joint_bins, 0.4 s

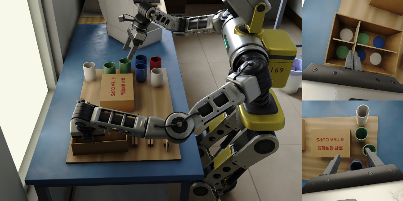R joints 59 37 -41 108 -122 102 29, 507 -177 173, 40 14 -90, 34 -94 1, 77. L joints 64 33 -45 49 -101 89 -73, 591 268 58, 8 -43 -90, -99 -17 0, 2. Torso joints 369. Base. Camera 335 1071 860, 4 -79 -61, -100 -6 1

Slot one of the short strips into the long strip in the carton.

128 129 128 129 128 128 128 178 130 130 129 133 129 131 132 55 128 128 128 128
